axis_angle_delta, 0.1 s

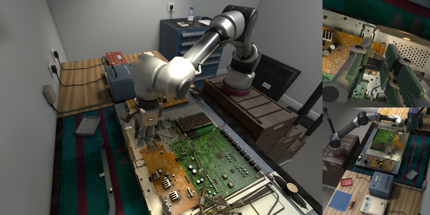R 966 181 980, 12 1 -99, 0 -100 -1, 24. Camera 1070 546 1430, -32 -70 -64, -92 40 3

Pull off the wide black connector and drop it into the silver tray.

position: 3.0 -5.0 0.1; rotation: -0.05 -1.00 -0.04 5.9; gripper: 1.0
